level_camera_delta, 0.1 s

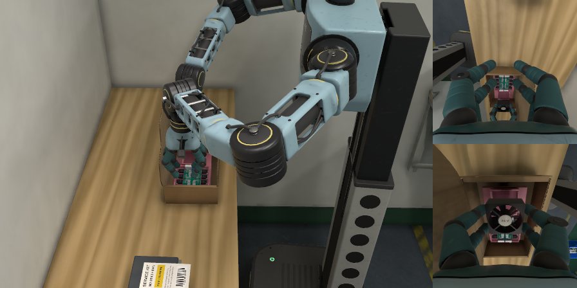R -74 936 1195, 0 100 0, 100 0 -1, 54, tips 19 -34 131, 19 36 131, -19 36 131, -19 -35 131. L -80 820 921, 0 100 0, -100 0 1, 28, tips 19 22 131, 19 -22 131, -19 -22 131, -19 22 131. Base. Camera 1045, 0 63 78, 100 0 0

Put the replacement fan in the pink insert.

R500528500500500500485t500513498i500479495m500479495r500520496 L500500500500500500499t500500500i500500500m500500500r500500500
